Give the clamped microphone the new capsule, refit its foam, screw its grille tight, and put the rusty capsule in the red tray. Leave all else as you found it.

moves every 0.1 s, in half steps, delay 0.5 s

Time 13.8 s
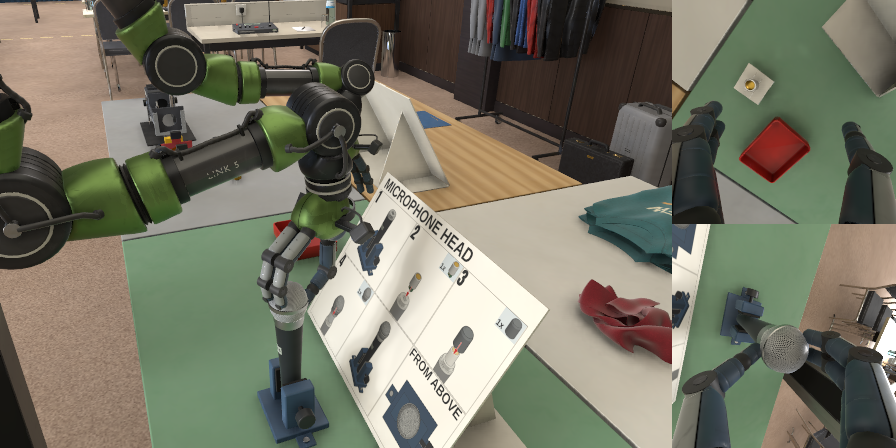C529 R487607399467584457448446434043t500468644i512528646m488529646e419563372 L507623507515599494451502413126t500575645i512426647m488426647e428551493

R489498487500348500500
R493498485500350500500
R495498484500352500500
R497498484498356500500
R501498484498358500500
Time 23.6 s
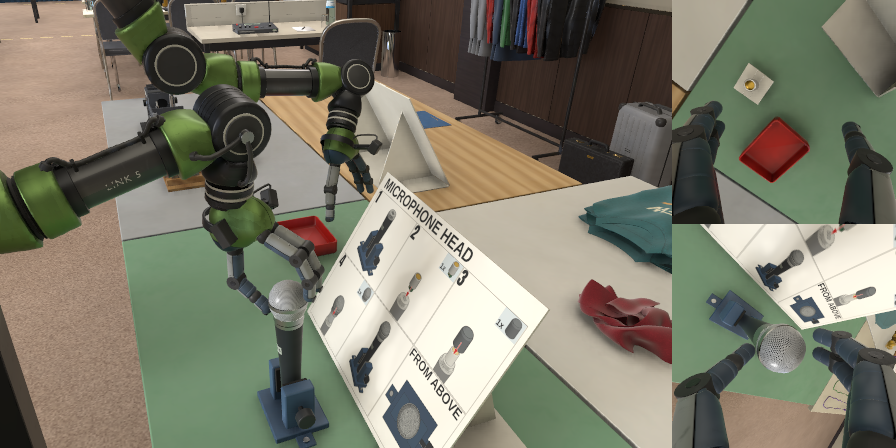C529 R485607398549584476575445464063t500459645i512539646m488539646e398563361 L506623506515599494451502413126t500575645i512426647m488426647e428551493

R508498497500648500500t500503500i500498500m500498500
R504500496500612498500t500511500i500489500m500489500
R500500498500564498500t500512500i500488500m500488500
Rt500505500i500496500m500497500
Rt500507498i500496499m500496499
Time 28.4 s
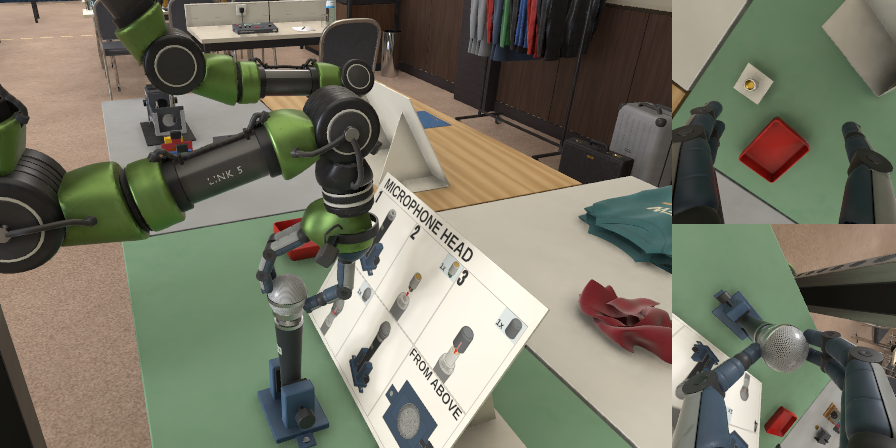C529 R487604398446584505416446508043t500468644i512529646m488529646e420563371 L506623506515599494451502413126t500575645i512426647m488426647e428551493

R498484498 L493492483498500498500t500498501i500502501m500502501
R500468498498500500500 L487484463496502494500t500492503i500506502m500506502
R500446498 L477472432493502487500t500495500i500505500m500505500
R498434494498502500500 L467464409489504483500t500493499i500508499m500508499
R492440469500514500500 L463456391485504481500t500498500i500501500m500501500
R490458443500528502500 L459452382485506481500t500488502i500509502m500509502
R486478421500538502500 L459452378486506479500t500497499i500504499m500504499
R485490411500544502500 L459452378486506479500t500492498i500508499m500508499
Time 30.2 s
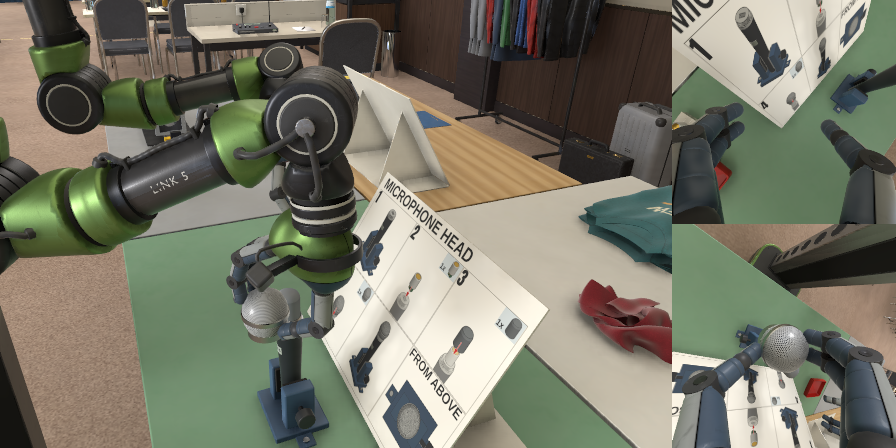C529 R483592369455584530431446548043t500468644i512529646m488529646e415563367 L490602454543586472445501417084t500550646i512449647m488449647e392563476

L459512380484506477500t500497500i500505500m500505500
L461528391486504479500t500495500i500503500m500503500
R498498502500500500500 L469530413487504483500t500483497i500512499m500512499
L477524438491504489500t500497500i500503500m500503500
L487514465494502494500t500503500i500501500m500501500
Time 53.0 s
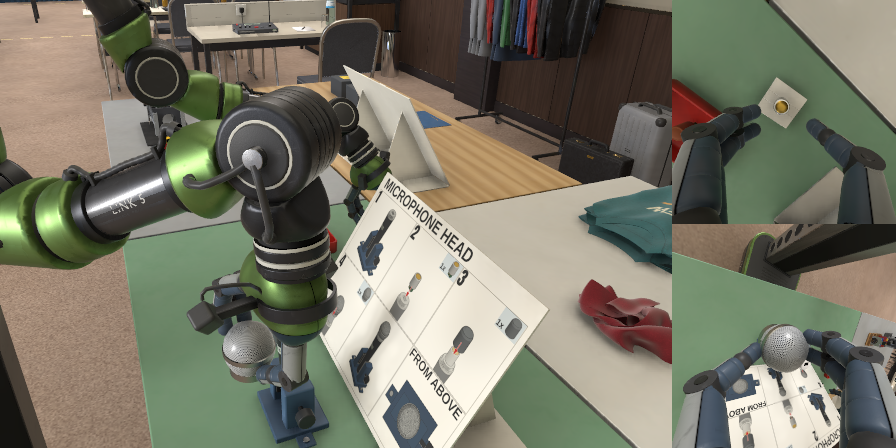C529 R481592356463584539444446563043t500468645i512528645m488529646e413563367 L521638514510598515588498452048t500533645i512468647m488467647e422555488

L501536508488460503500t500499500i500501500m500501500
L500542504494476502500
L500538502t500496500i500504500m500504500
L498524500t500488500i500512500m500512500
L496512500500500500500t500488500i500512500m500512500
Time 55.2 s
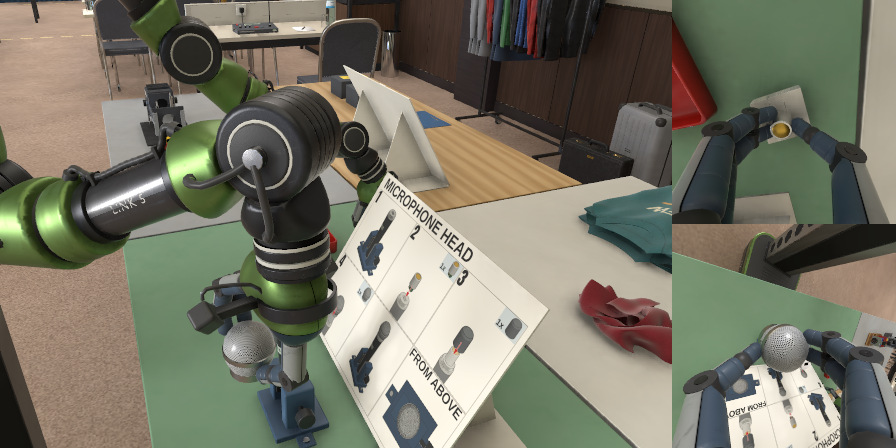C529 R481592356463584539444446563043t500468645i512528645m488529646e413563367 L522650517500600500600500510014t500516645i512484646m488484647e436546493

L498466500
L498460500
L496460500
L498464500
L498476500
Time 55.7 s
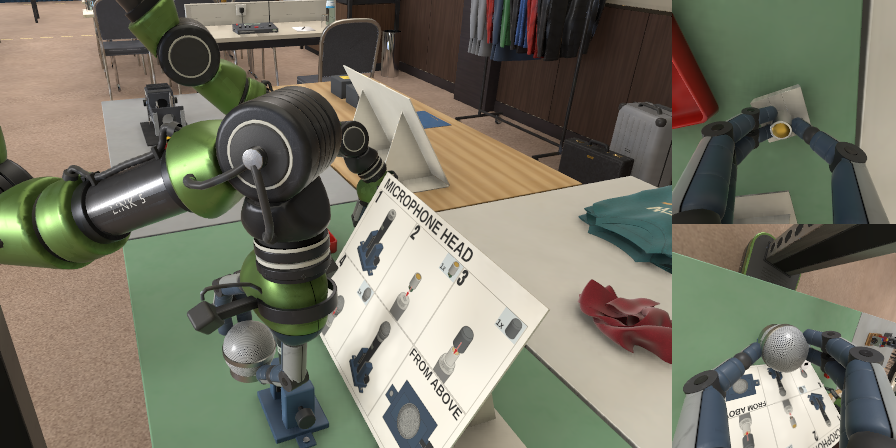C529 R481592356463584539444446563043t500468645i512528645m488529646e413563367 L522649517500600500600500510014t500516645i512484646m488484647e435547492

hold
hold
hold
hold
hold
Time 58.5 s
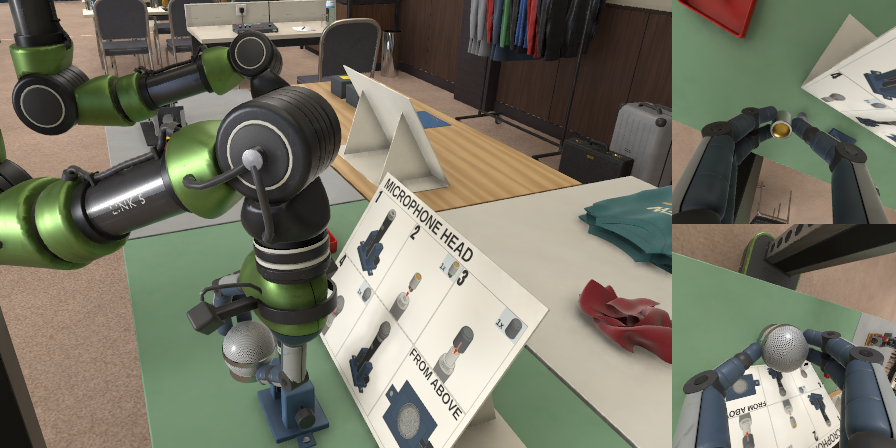C529 R481592355463584539444446563043t500468645i512528645m488529646e413563367 L479602463499600501570502429014t500516645i512484646m488484647e383563475

L525498364498544502500
L525498364498544502500
Rt500528491i500479494 L525498368498542500500
L522500375498540500500
L518502397498534500500
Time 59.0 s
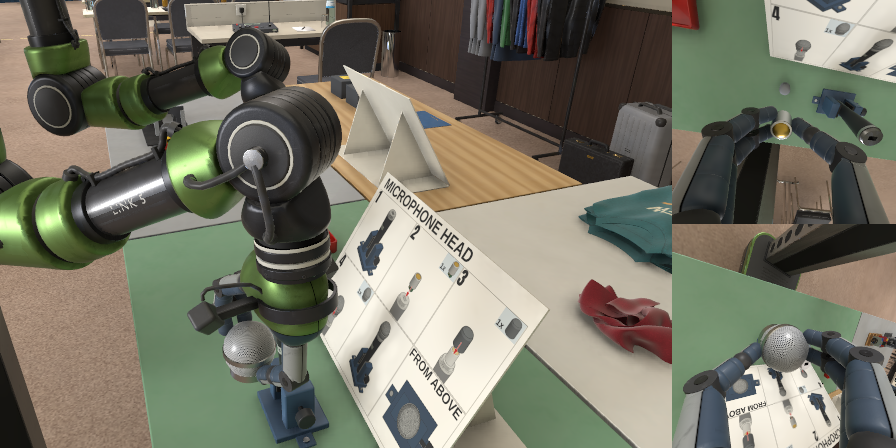C529 R481592355463584539444446563043t500468645i512528645m488529646e413563367 L479598436497600502542503409014t500516645i512484646m488484647e392563473

L512506425498526500500
L505514458
L499518482498506500500
L498516496
L498508500
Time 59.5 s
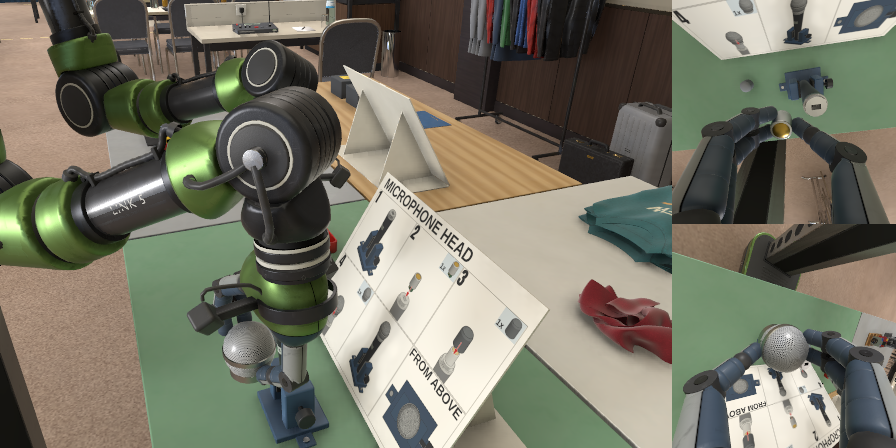C529 R481592355463584539444446563043t500468645i512528646m488529646e413563367 L484599407497600503512504401014t500516645i512484646m488484646e409559462

Lm500507497
hold
hold
hold
hold
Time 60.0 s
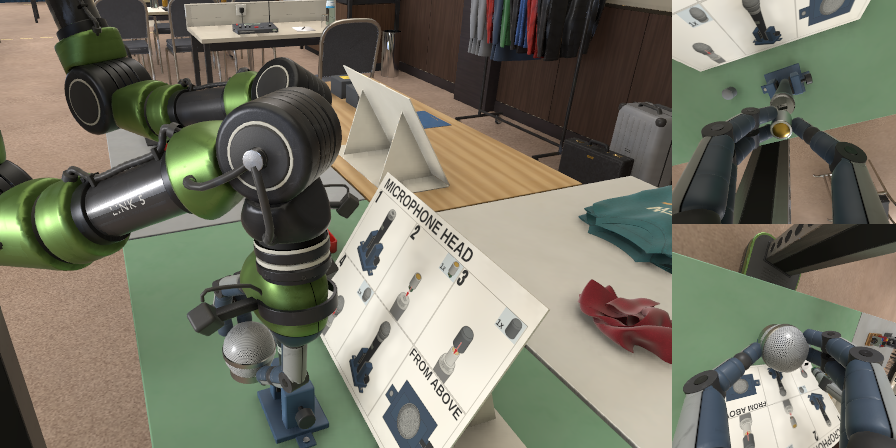C529 R481592355463584540444446563043t500468645i512528646m488529646e413563367 L486602397497600503500503400014t500516645i512484646m488484646e414557457

hold
hold
hold
hold
hold
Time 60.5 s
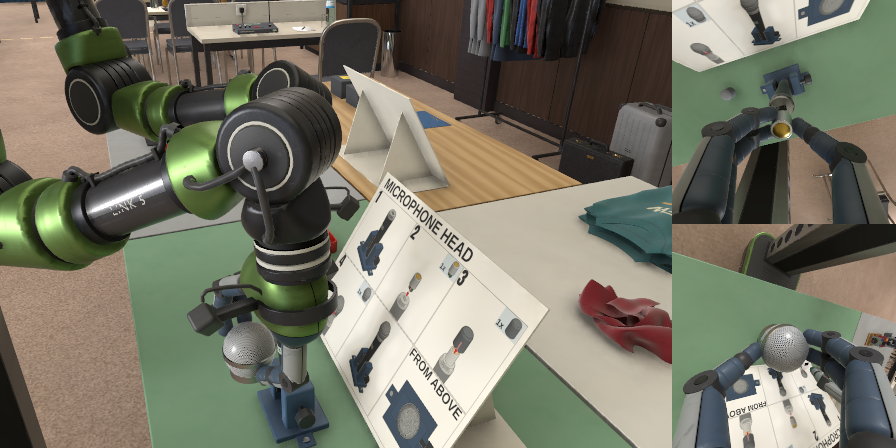C529 R481592355463584540444446563043t500468645i512528646m488529646e413563367 L486602397497600503500503400014t500516645i512485646m488484646e414557457

hold
hold
L498498504
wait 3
L496512504498500498500
L496522504
L496528506498500498500
L498524504498500498500
L498520504
L498516502
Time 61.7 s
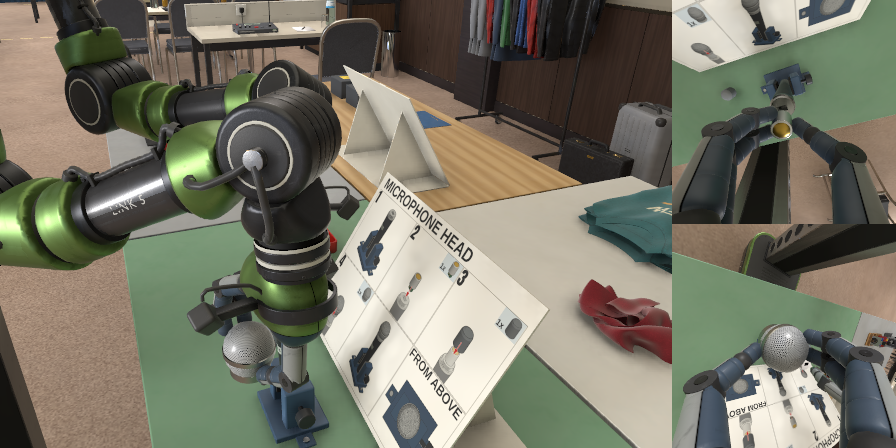C529 R481592355463584540444446563043t500468645i512528646m488529646e413563367 L486602397497600503500503400014t500516645i512485646m488484646e414557457

hold
L496504502
hold
hold
hold
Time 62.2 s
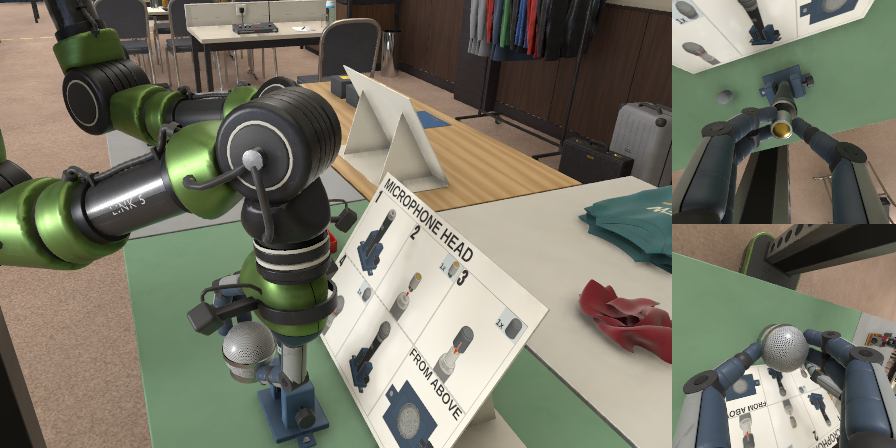C529 R481592355463584540444446563043t500468645i512528646m488529646e413563367 L486607398498600502500502400014t500516645i512485646m488484646e413558458

hold
hold
L498502502
L498506502
L498510502
L498510502t500495499i500503500m500504499
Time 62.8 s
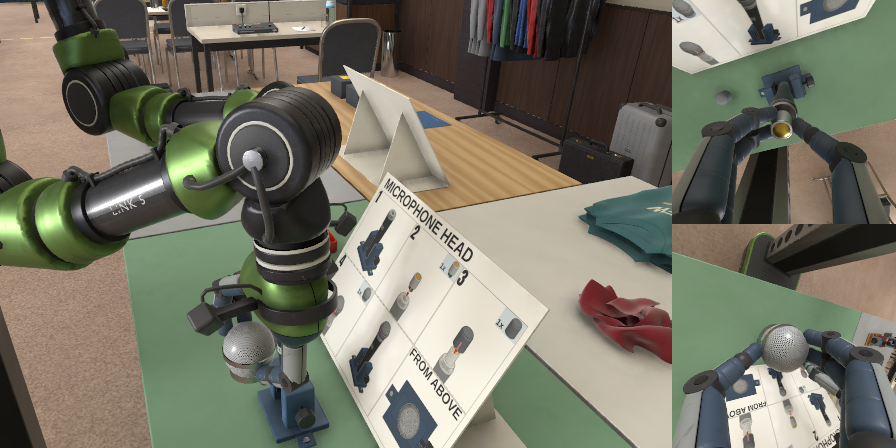C529 R481592355463584540444446563043t500468645i512528646m488529646e413563367 L486608398499600501500502400014t500516645i512485646m488484646e412558459

Lt500498500i500501500m500501500
Lt500501500i500499500m500499500
L498502502t500502500i500498500m500498500
Lt500503500i500496500m500497500
Lt500504500i500495500m500496500
Lt500512500i500488500m500489500
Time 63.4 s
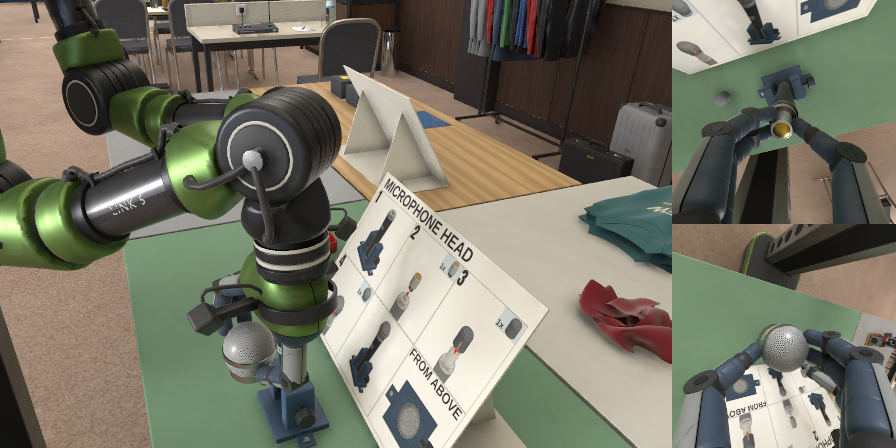C529 R481592355463584540444446563043t500468645i512528646m488529646e413563367 L486610398498600502500502400015t500516645i512484646m488484646e412558459

hold
hold
hold
hold
hold
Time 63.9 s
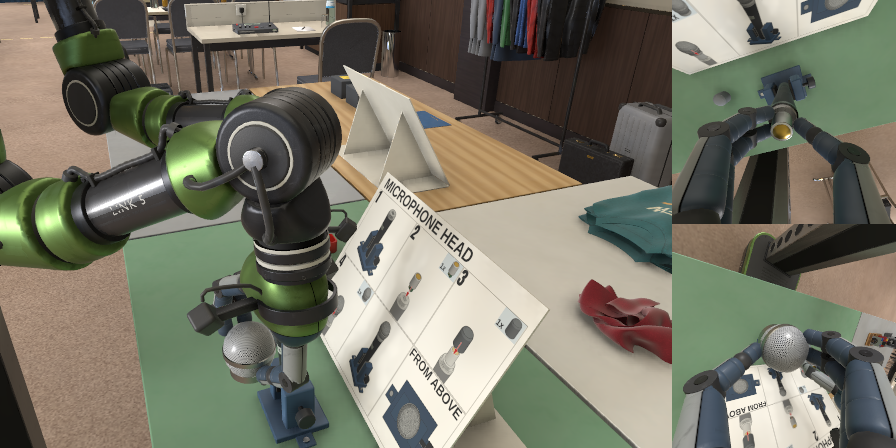C529 R481592355463584540444446563043t500468645i512528646m488529646e413563367 L486610398498600502500502400022t500520645i512480646m488481646e412558459

L498482502
L496466504500500498500t500502500i500498500m500498500
L489450517499504492500
L479450536497506486500t500504500i500496500m500495500
L463464567494510475500t500505500i500496500m500495500
L449486592493514465500i500496500
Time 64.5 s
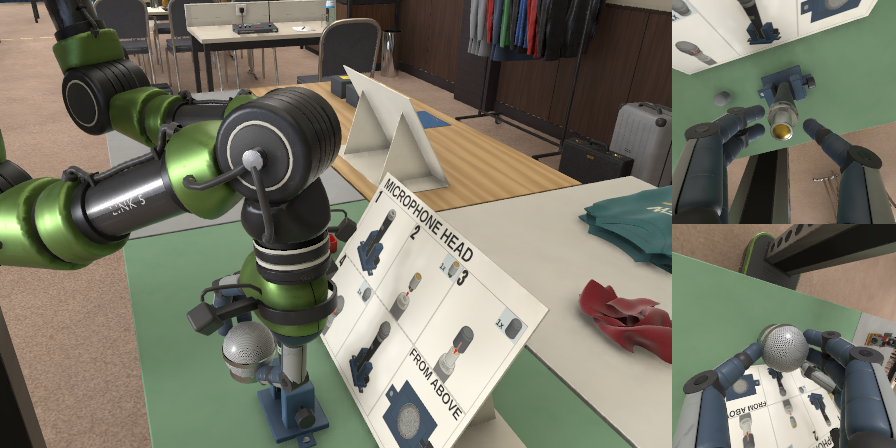C529 R481592355463584540444446563043t500468645i512528646m488529646e413563367 L486610398498600502500502400042t500530645i512471646m488472646e412558459

L439512608491518457500t500505500i500495500m500495500
L439532608492520453500m500496500
L446558598492520451500t500503500i500496500m500496500
L453580585492520451500
L458598571492518453500
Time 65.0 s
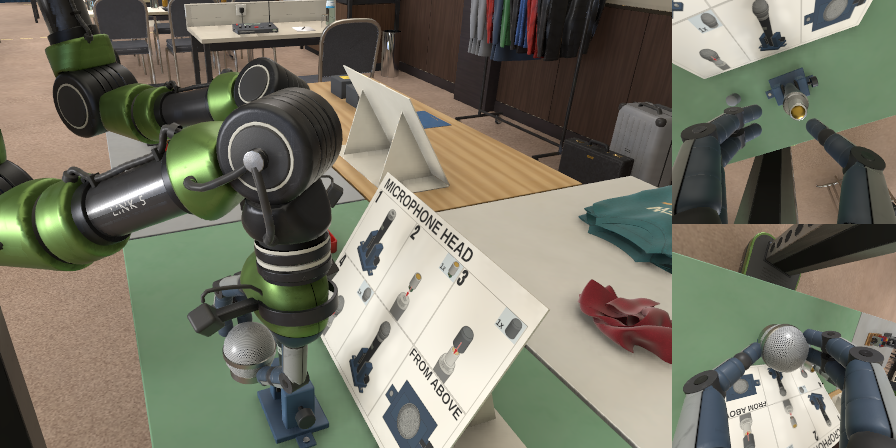C529 R481592355463584540444446563043t500468645i512528646m488529646e413563367 L483602404508600499496499400050t500534645i512467646m488467646e406560463

L463606563492518455500
L465610561492518455500
L465610561492518455500
L467606558492518455500
L470598552493516459500
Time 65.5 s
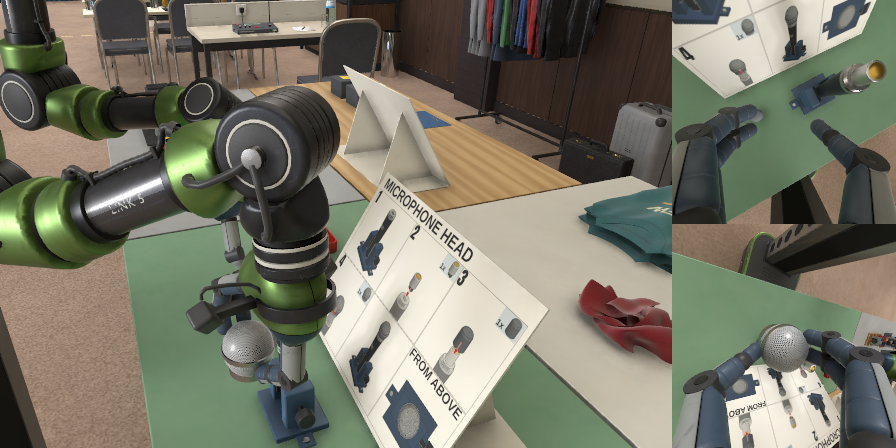C529 R481592356463584540444446563043t500468645i512528646m488529646e413563367 L473612425540591488481496402059t500539645i512462646m488462646e376563479

L477578542495512467500
L484554529496508476500
L491528515
hold
hold
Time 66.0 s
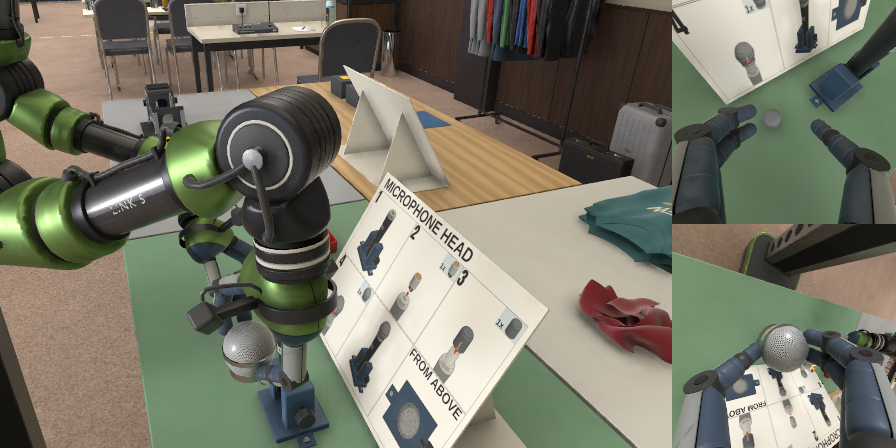C529 R481592355463584539444446563043t500468645i512528646m488529646e413563367 L466635438564573475467497406059t500539645i512462646m488462646e359560479

L498500502
hold
hold
hold
hold
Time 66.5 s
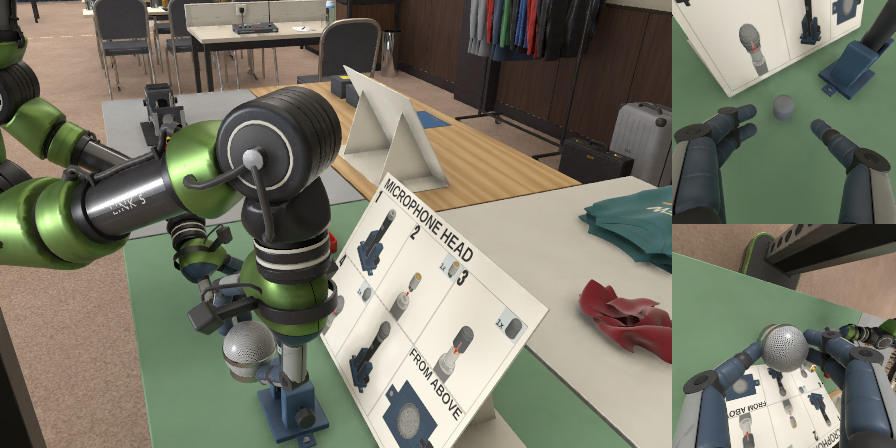C529 R481592355463584539444446563043t500468645i512528646m488529646e413563367 L464644442572563470462499407059t500539645i512462646m488462646e359560475

L498498500500500498500
L506504496t500499500i500501500m500501500
L517516491t500495500i500504500m500504500
L531528486i500505500m500505500
L541536483i500505500m500505500
L541536483t500498500i500502500m500502500
L537534485502500500500t500494499i500504500m500504500
L525524488t500498500i500501500m500501500
L515512493t500495499i500504499m500504499
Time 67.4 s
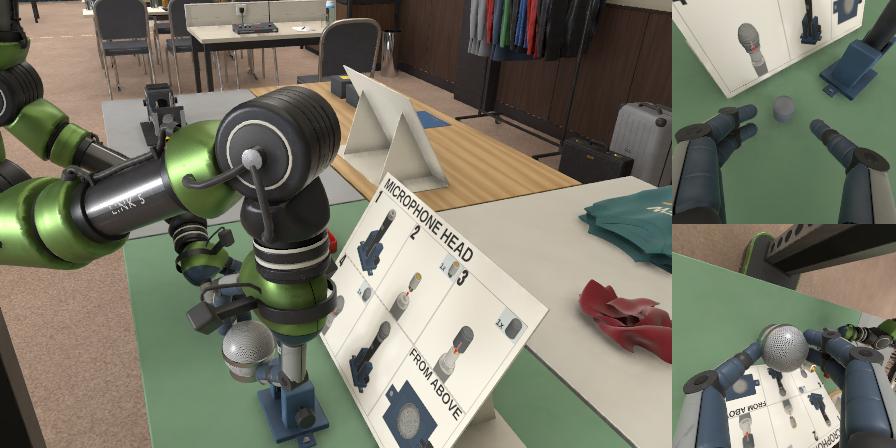C529 R481592355463584539444446563043t500468645i512528646m488529646e413563367 L466646442572562470462500407056t500537645i512464646m488464646e361560475

L504504498t500502500i500500501m500500501
Li500499500m500499500
Lt500493501i500507501m500507501
Lt500489501i500512500m500512500
Lt500489500i500512500m500512500
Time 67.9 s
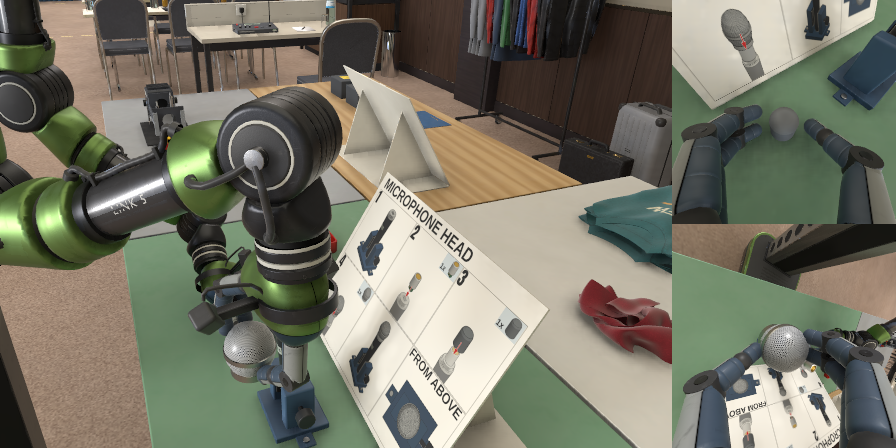C529 R481592355463584539444446563043t500468645i512528646m488529646e413563367 L474653438572563471462501407046t500531645i512468646m488468646e373563476

Lt500498499i500503499m500503499
L498498500t500494498i500505499m500505499
Lt500491497i500506498m500507498
Lt500490497i500507498m500508498
hold
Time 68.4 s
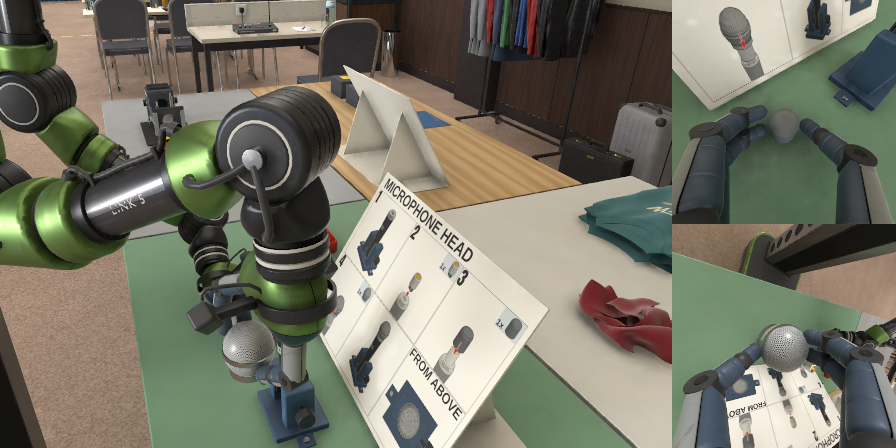C529 R481592355463584539444446563043t500468645i512528646m488529646e413563367 L474653438572563471462501407031t500524646i512476647m488476647e374563476

Li500507498m500508498
Lt500492498
hold
hold
L498480500
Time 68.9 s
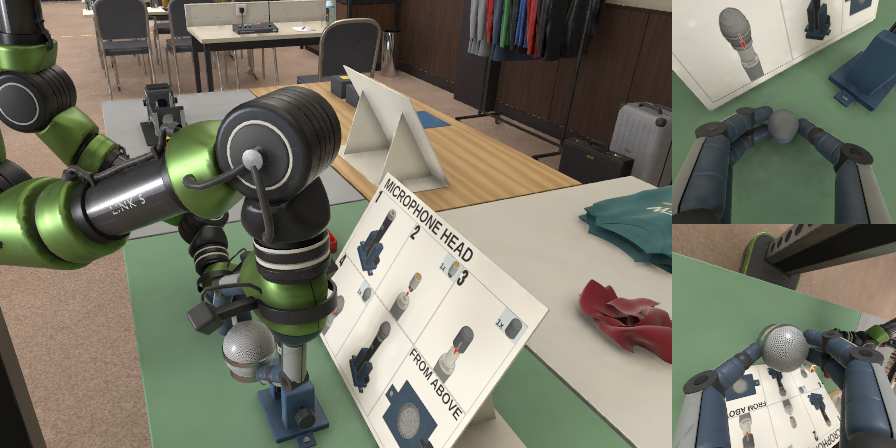C529 R481592355463584539444446563043t500468645i512528646m488529646e413563367 L474653438572563471462501407024t500521645i512480646m488478646e374563476

L498464500
L498452500
L498452500
L498466502
hold
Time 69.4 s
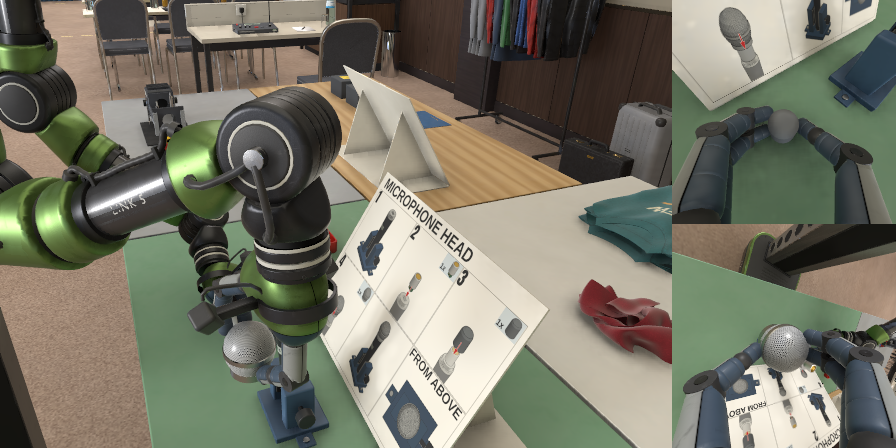C529 R481592355463584539444446563043t500468645i512528646m488529646e413563367 L474653438572563471462501407024t500521645i512480646m488479646e374563476

hold
L498498500
hold
hold
hold
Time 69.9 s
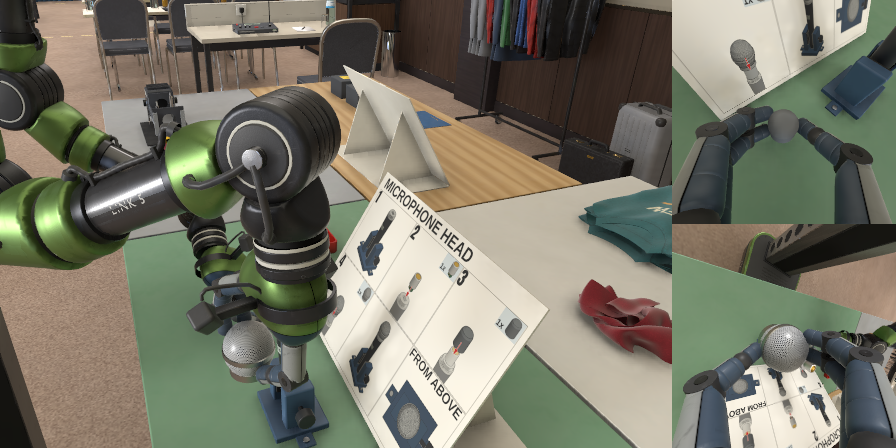C529 R481592355463584540444446563043t500468645i512528646m488529646e413563367 L474644438572563471462501407024t500521645i512480646m488479646e369562476

L498484494500502500500
L501466486500504500500
L506438476500508502500
L509418467502510502500
L511400461502512502500
L512390455502512500500
L512384453502512500500
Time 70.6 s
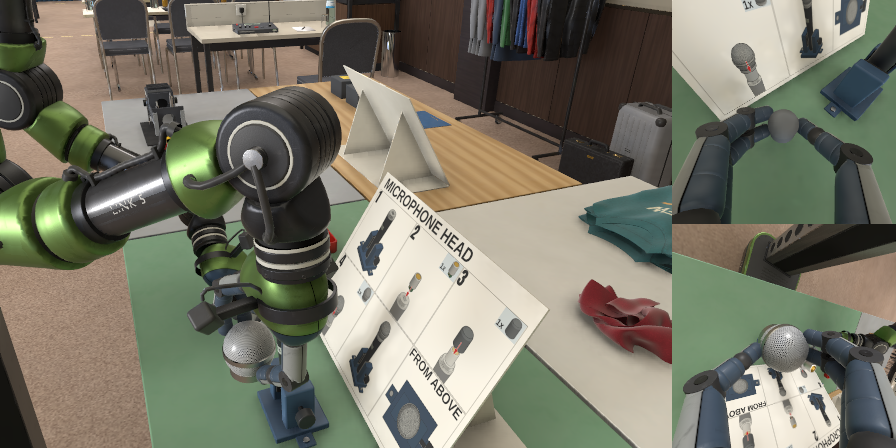C529 R481592355463584539444446563043t500468645i512528646m488529646e413563367 L474643438572563471462501408024t500521645i512480646m488479646e368562476

L512384453502512502500
L512384453502514502500
L514388449502514502500
L519400435502514502500
L524418420502514502500
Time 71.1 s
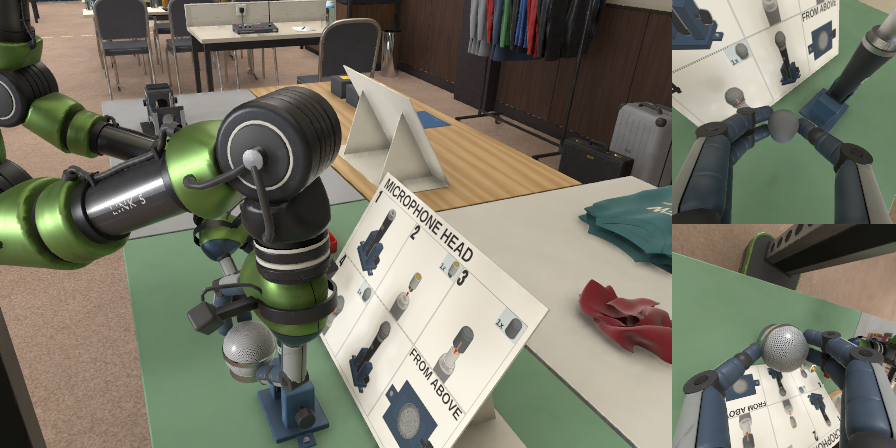C529 R481592355463584539444446563043t500468645i512528646m488529646e413563367 L476624430569564466455501411024t500521645i512480646m488479646e365561478

L528446404502514502500
L528470398502514500500
L523490410500512500500
L517502431500508500500
L507512460
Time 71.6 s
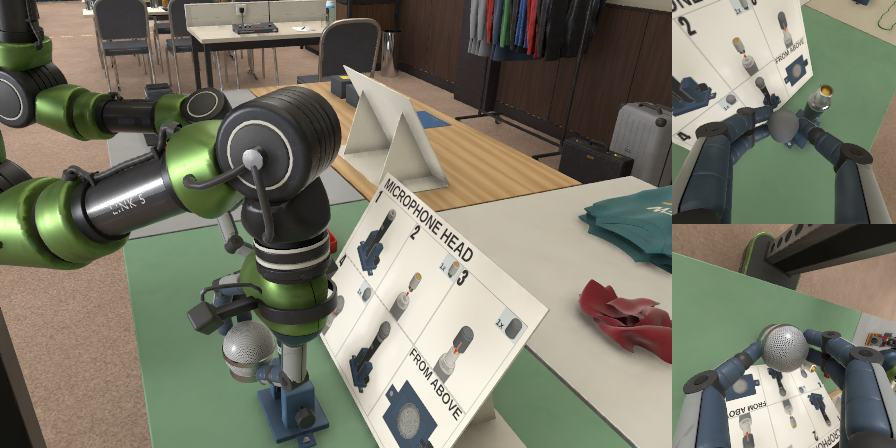C529 R481592355463584539444446563043t500468645i512528646m488529646e413563367 L480601418564566461447502416024t500521645i512480646m488479646e369562479

L501518482500502500500
hold
L498508502
hold
hold
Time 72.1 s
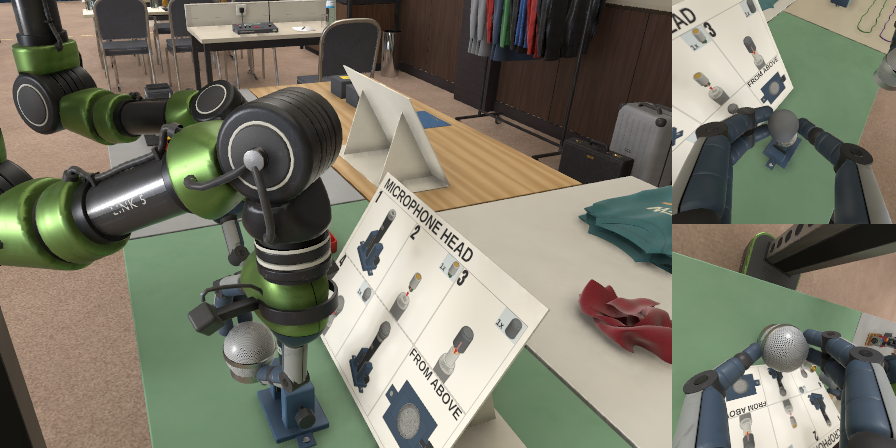C529 R481592355463584539444446563043t500468645i512528646m488529646e413563367 L485597399560567457440503420024t500521645i512480646m488479646e383563476

hold
hold
hold
hold
hold
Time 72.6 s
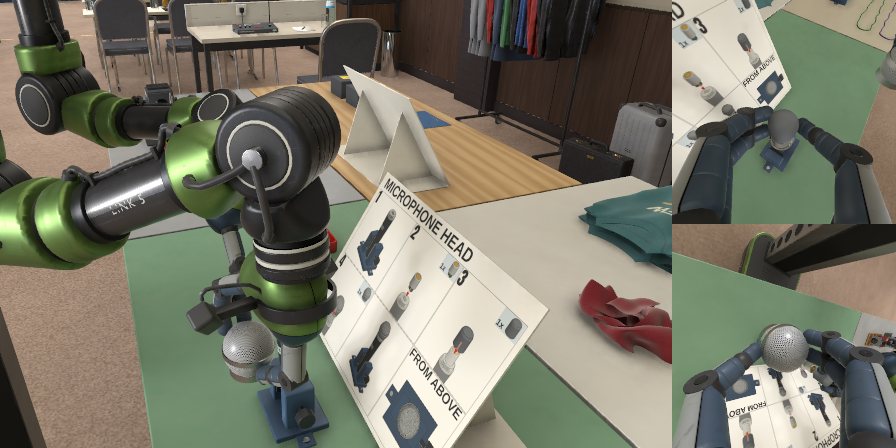C529 R481592355463584540444446563043t500468645i512528646m488529646e413563367 L485599398560567457439503420024t500521645i512480646m488479646e385563475

hold
hold
L496508500500500502500
L496518502502500504500
L496524502
L498520502
L498514500
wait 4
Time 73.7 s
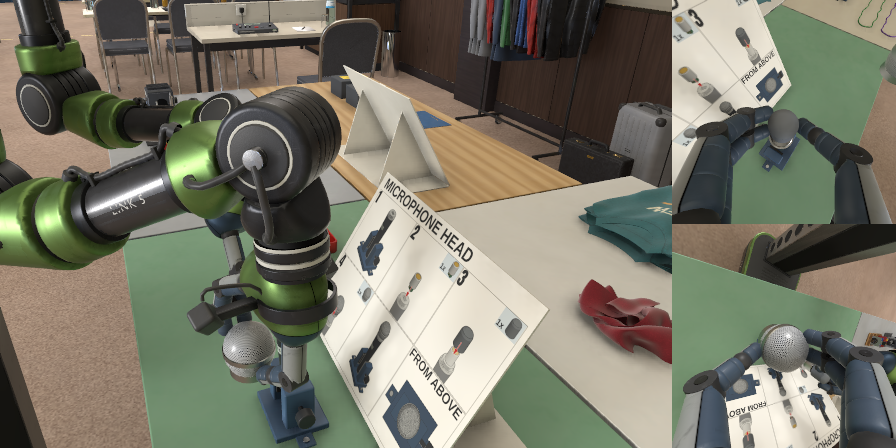C529 R481592355463584540444446563043t500468645i512528646m488529646e413563367 L485602398559568457439502421024t500521645i512480646m488479646e385563475

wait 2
L498508502
L498520502
L496528502
L496528502t500495498i500505498m500506498
L496518502t500498500i500502500m500502500
Lt500501500i500499500m500499500
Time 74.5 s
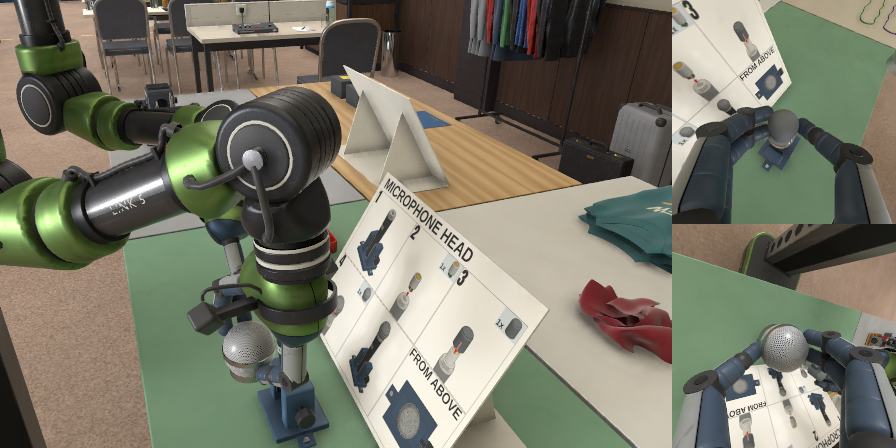C529 R481592355463584540444446563043t500468645i512528646m488529646e413563367 L485604398559569457439502420024t500521645i512480646m488479646e386563475

L498502502t500502500i500497500m500498500
Lt500503500i500496500m500496500
Lt500504500i500496500m500495500
Lt500511500i500489500m500489500
L498498500m500491500
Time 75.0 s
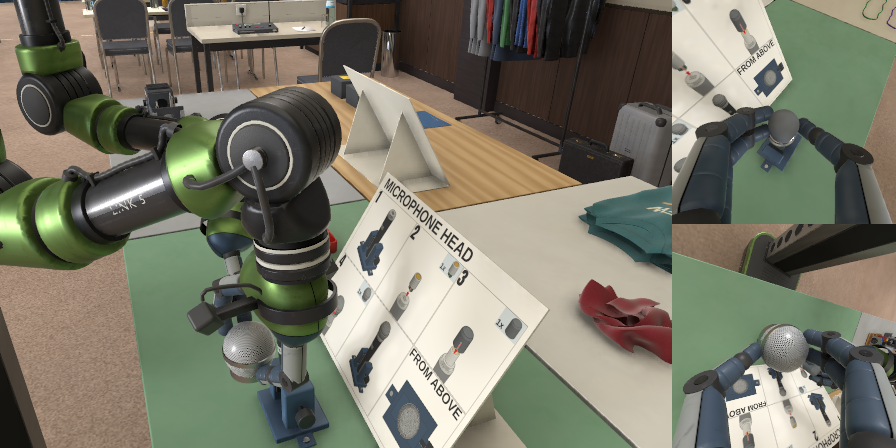C529 R481592355463584540444446563043t500468645i512528646m488529646e413563367 L485609398559569457439502420025t500522645i512480646m488478647e386563475

Lt500508500i500492500
hold
hold
hold
R500500520500492500500 L489486507
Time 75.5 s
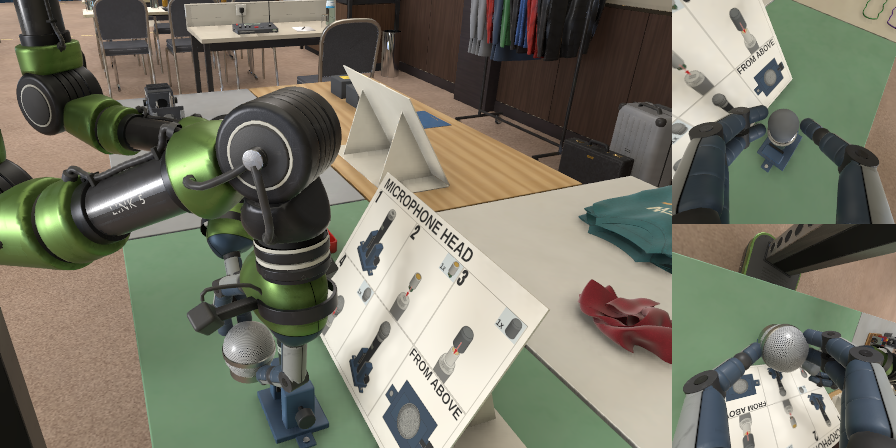C529 R481592355463584540444446563043t500468645i512528646m488529646e413563367 L485609398559569457439502420040t500529645i512472646m488471647e386563475

R503500542500482500500 L481474515i500499500
R508502579500466500500 L468458526
R512502605500452498500 L459454535500498500500t500502500i500498500m500499500
R516504628502444498500 L453468556500494500500
R517504636502440498500 L450490578500488502500t500502500i500498500m500498500
R517504636502440498500 L448510596500484502500
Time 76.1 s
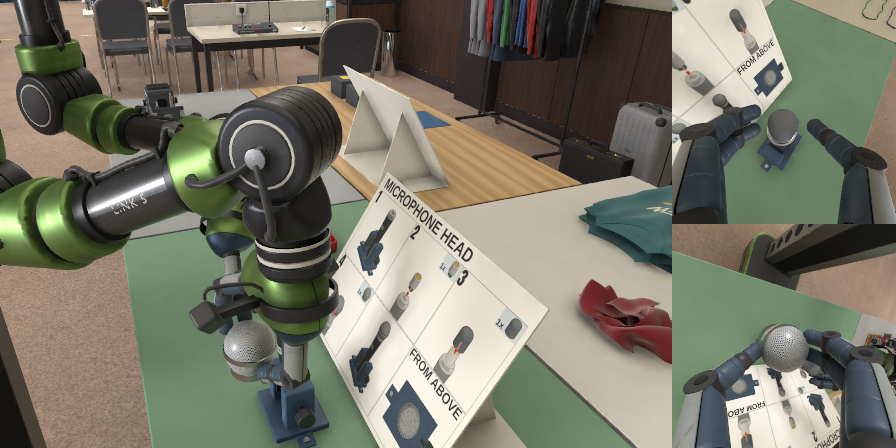C529 R481592357462584539443446561043t500468645i512528646m488529646e413563367 L484608399559569457439502421051t500534645i512467646m488466647e385563475

R516504628502442496500 L446518604500482502500t500502501i500498501m500497500
R512504603502452498500 L445522608500480502500m500498500
R508502577502466498500 L445524608500480502500t500502500i500498500m500498500
R505500543502482498500 L448524602500480502500
L453522593500482502500i500499500
